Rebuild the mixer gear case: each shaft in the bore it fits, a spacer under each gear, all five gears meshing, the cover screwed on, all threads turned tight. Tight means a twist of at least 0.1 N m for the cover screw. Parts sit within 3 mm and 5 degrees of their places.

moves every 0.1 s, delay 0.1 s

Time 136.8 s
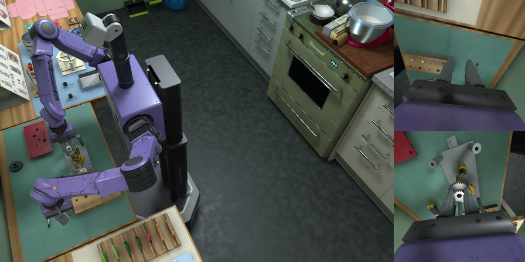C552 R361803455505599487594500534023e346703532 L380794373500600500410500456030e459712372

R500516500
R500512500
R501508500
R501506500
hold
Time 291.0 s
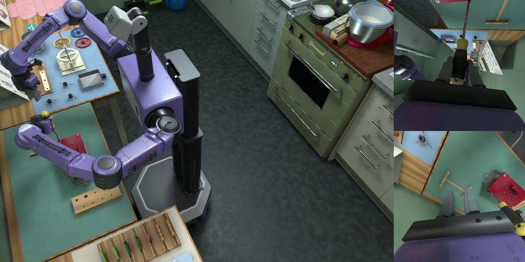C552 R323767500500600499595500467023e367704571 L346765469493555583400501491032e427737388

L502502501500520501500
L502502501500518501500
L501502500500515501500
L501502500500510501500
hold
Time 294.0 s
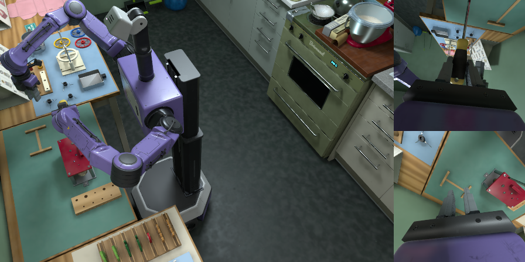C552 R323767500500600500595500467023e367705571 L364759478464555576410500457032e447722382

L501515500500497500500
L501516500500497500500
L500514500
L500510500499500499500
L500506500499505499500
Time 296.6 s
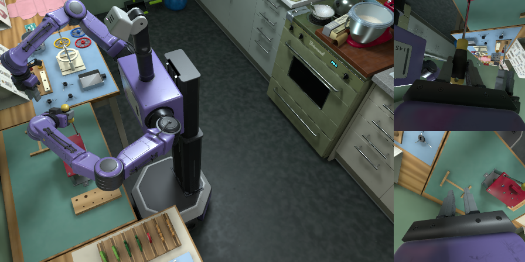C552 R323767500500600500595500468023e367705571 L365765478510555583401500512032e429737387

L506478489500497500500
L513474475500492501500
L520484462500487501500
L524491451501483500500e560503467
L526496445501481500500e567508469
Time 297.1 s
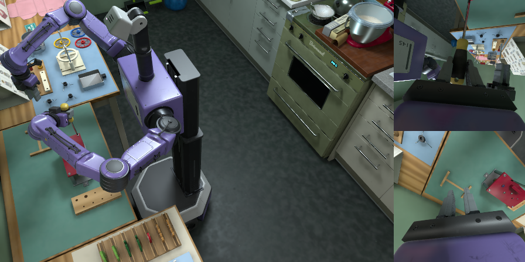C552 R323767500500600499595500467023e367704571 L368758472504556583400499505032e437734382

L527499443500480499500e571510474
L528501443500479499500e574512480
L528502444500480499500e574515486
L527503446500481500500
L522503456500485500500
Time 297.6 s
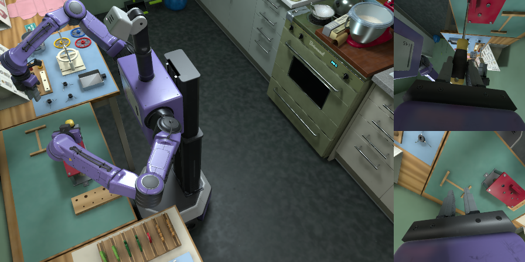C552 R323767500500600499595500467023e367704571 L379758449479555581403500475032e467738371

L516503468499489499500
L508502482499494499500
R499500501
L500501498500499500500
hold
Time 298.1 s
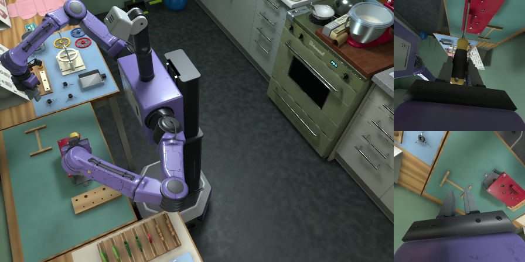C552 R323767500500600500595500467023e367704571 L385759436467556576408500461032e483742371

hold
L501500500
L501503500
L500507501
L500512500
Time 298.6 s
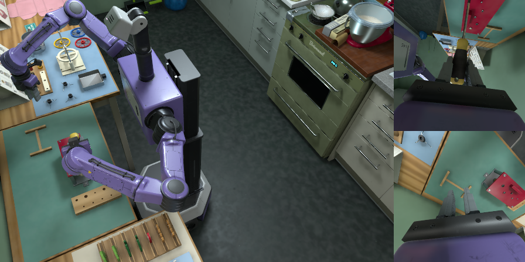C552 R323767500500600500595500467023e367704571 L385759436467555576408500460032e483743371

L500515500
L500515500
L500512500
L500508500500503500500
L500504500500507500500
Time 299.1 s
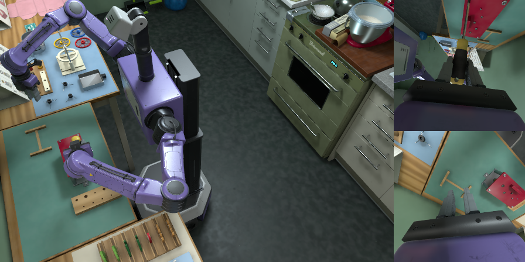C552 R323767500500600500595500467023e367704571 L385764436467555577408500461032e483744371

L500502501500512500500
L500502501499516500500
L500502501500519500500
L501502500500520500500
L501502500500520500500
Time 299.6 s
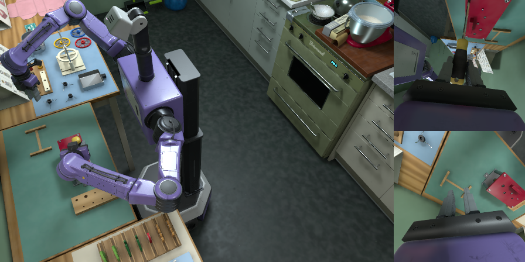C552 R323767500500600500595500467023e367704571 L385765436481556581403500476032e477742370

L501502501500519500500
L501502501499519500500
L501502501500520501500
L501502500500519501500e471499504
L501502500500517501500
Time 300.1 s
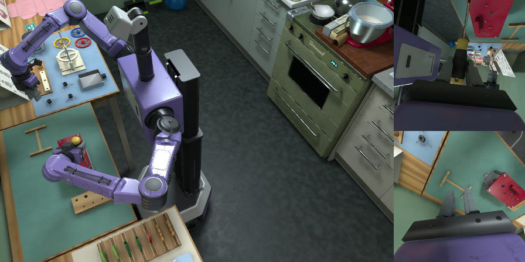C552 R323767500500600499595500467023e367704571 L386765436503556583400501503032e466740371

L501502500500513501500
hold
hold
hold
hold
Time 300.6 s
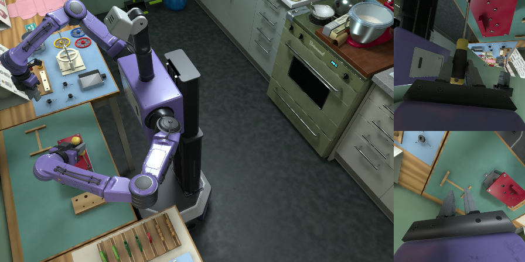C552 R323767500500600499595500468023e367705571 L386765436516555582402500519032e459740372

hold
L500497501
L500492500
L498485499500499500500
L495478497500496500500
L489476494500490501500
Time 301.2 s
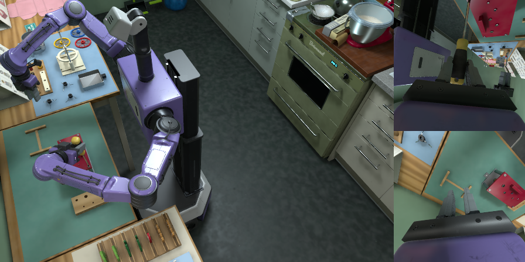C552 R322767500500600500595500467023e367705571 L385764436516555582402501518032e459740372

L484487492499485501500
L478495490500480500500
L474499487500478500500
L474500487501477500500
L474500487500476501500
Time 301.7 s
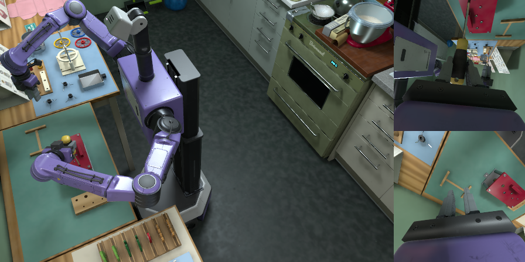C552 R323767500500600500595500467023e367705571 L378759432496556583400500495032e462738372

L475499488500476501500
L476499488500478500500
L481500490500482500500
L486500492500487500500
L492500496500492500500
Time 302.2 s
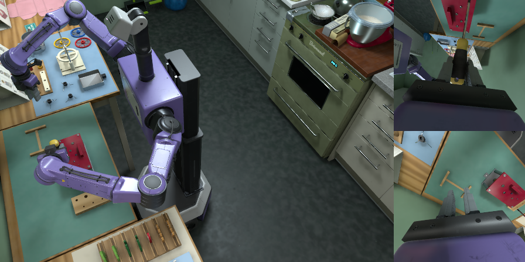C552 R323767500500600500595500467023e367705571 L368759427471556578406500465032e466738371

hold
hold
hold
hold
L500505500
L500510500e499506499
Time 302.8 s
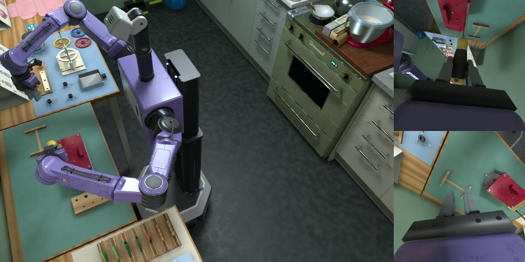C552 R323767500500600500595500467023e367705571 L366759426467556576408500460032e467738371

L501515500e501509498
L500516500
L500514500
L500511500500501500500
L501506501500505500500
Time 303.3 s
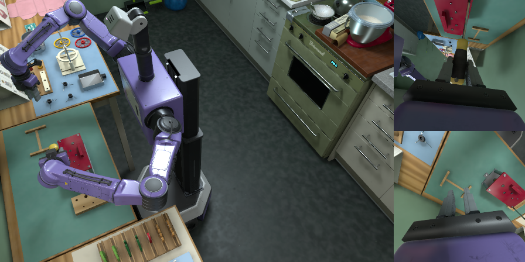C552 R323767500500600500595500467023e367704571 L366764426467555577408500461032e467740371

L501503501500510500500
L501503501500515500500
L500503500500517500500
L500502501500519500500
L501502501499519500500
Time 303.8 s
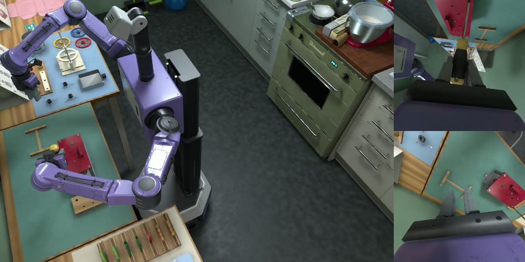C552 R323767500500600500595500467023e367704571 L367765426483555582402500479032e459740372

L501502501499520501500
L501502501500520500500
L501502500500520500500
L501502500500520501500
L501502500500518501500
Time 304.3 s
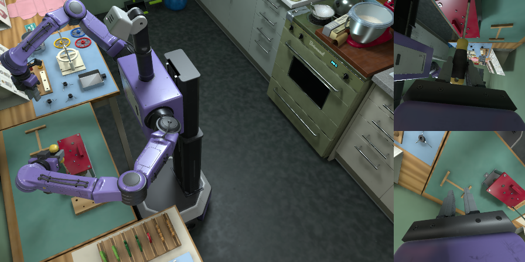C552 R323767500500600499595500467023e367704571 L367765427504555583400501504032e450739375

L501502500500515501500
L501502501500510501500
hold
hold
hold
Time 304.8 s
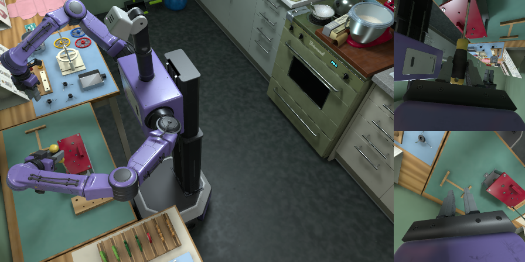C552 R323767500500600500595500468023e367704571 L367765427516555582402500519032e442738378

L500502500
hold
L500498500
L500491501
L500484501
L500476500
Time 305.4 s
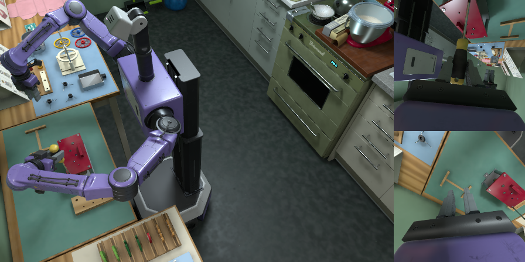C552 R323767500500600500595500467023e367704571 L367765427516556582402500519032e442738378

L501473500500501501500
L502472500
hold
hold
hold
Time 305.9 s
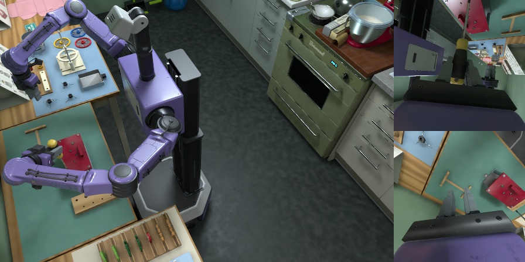C552 R323766500500600499595500467023e367704571 L368758427517556581402500520032e442735379

hold
L501499501
L501497501
L498499500497499501500
L494504498494498501500
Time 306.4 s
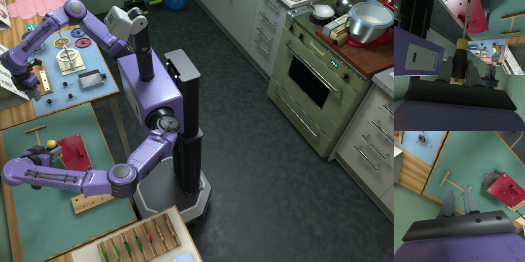C552 R323767500500600499595500467023e367704571 L367758427517556581402500520032e441735379

L489513496488495502500
L486521494483493503500e498499501
L484527493479492503500e498497502
L483530493478492503500
L483531492477491502500
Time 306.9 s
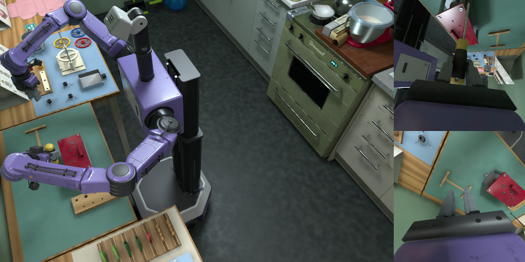C552 R323767500500600500595500467023e367704571 L362765425509572569401500513032e441734380

L483532492477491502500
L483531492476491502500
L484531491476491501500
L484530491476491500500
L485529491476491500500
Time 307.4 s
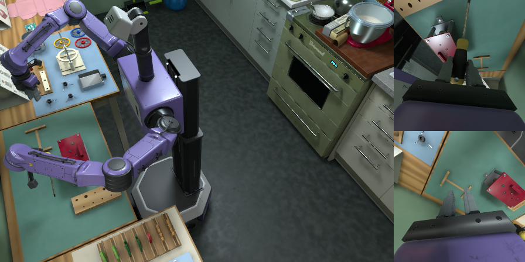C552 R323767500500600500595500467023e367704571 L355778421501591542400501500032e438731382

L485529491476491499500
L485529491476491499500e481493517
L485529491477492498500e478496519
L485529490477492497500e475497523
L486528490477491497500e473498525
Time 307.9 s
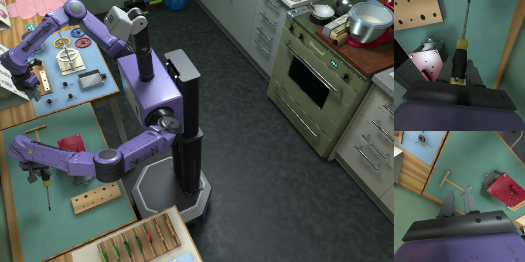C552 R323767500500600500595500467023e367705571 L349790418499599510401500488032e431727389

L486528491476491496500
L487527491476491496500
L487527491476492495500
L487526491477491494500
L487526491477491494500
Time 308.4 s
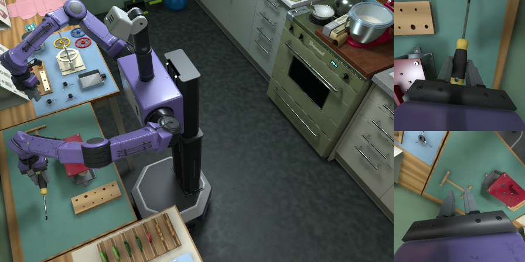C552 R323767500500600500595500467023e367704571 L343802414506597477403500475032e419728401

L489528492479492494500
L490530494482494495500
L494534496487496496500
L497537498e486531517
L499534499e493525508
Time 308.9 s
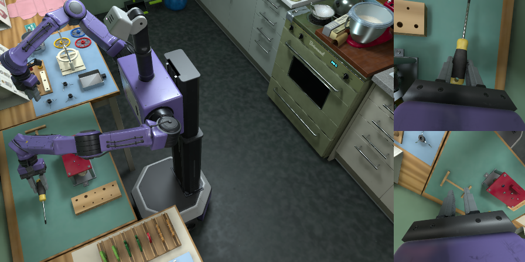C552 R323767500500600500595500467023e367704571 L338815411517587455406500465032e407737417

L500527500e496519503
L500518500e498512502
L501511500
hold
hold
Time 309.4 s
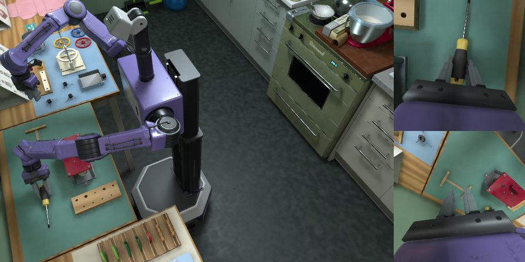C552 R323767500500600500595500467023e367705571 L338824411517587453406500465032e405745420

hold
L500501500500499500524
hold
hold
hold
L501498500
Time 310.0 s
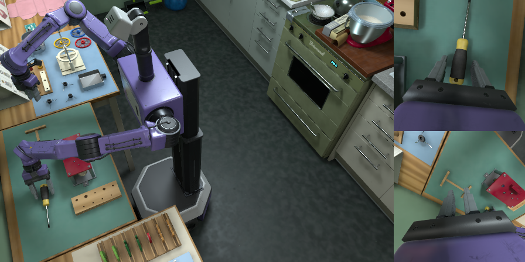C552 R323767500500600500595500467023e367705571 L338825411518587453407500464056e405745420

L501487500
L501474500
L501455500
L504442499e510464492
L513435494e517457484
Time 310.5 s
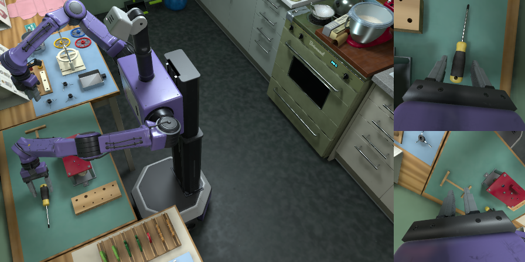C552 R323767500500600500595500467023e367705571 L339818411518587453407500464056e406740419

L523438488e524455477
L527449485e526459476
L526462486500500499500e524468480
L517478491
L509490496
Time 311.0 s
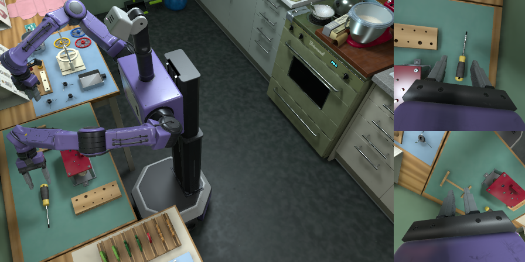C552 R323767500500600500595500467023e367704571 L346794407517587453406499465056e415723411

hold
hold
hold
hold
hold
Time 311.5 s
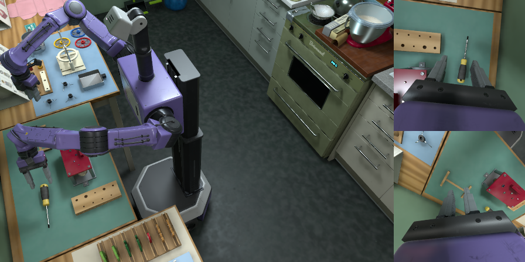C552 R323767500500600500595500467023e367705571 L348792406518587453406500465056e416721409

hold
hold
hold
hold
hold
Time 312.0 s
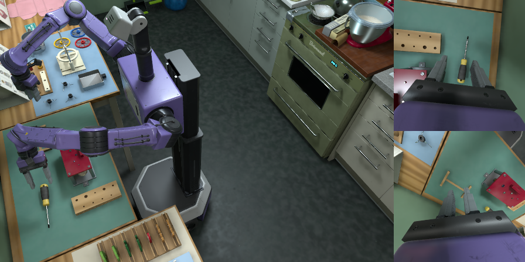C552 R323767500500600500595500467023e367705571 L348792406518586453406500465056e416721410

hold
hold
hold
hold
hold
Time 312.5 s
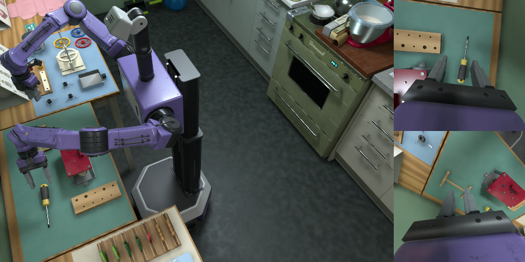C552 R323767500500600500595500467023e367705571 L348792406518587453406500465056e416721410

done
